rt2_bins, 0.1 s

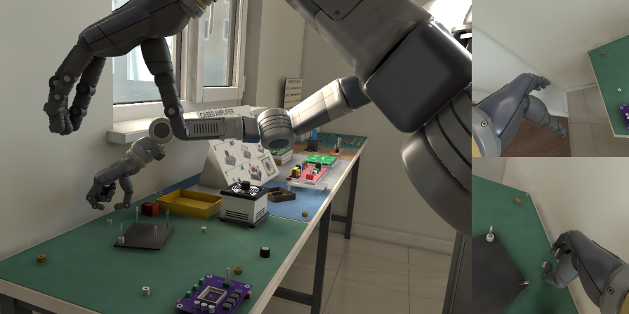R 718 -196 38, 8 4 -100, 91 41 9, 11, tips 17 29 107, 18 65 108, 7 44 74, -10 40 66, -22 39 60. L 528 302 327, 0 0 -100, -100 0 0, 96, tips 15 12 123, 21 -106 124, 4 -106 125, -13 -107 122, -28 -104 102. Base. Camera 403 720 386, 1 -98 -21, -100 -2 5

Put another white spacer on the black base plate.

0 129 126 122 128 128 128 227 128 128 128 128 128 128 128 128 128 128 128 128 128 128 128 128 128 128 128 128 128 0 128 128 128 128 128 128 128 128 128 128 128 128 128 128 128 128 128 128
